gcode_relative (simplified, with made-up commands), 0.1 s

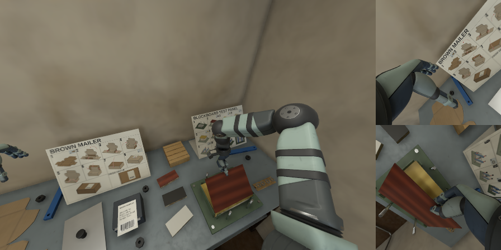R 385 -335 155, -75 -7 -65, 66 -12 -75, 0, tips 12 33 104, 20 41 105, 5 44 105, -8 37 46. L 583 405 357, 0 0 -100, -100 0 0, 81, tips 13 10 103, 18 -89 104, 3 -89 105, -11 -90 102. Base. Head -22 37. Camera 137 -31 717, 74 -30 -61, -38 -93 0

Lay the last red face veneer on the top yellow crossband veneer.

T1 G91 G1 X-1.4 Y-0.3 Z-3.6
T1 M100 (thumb) -1.0 -5.9 2.5
T1 M100 (index) 0.9 3.1 1.2
T1 M100 (middle) 0.0 2.3 1.2
T2 G91 G1 X-0.6 Y-0.3 Z0.4
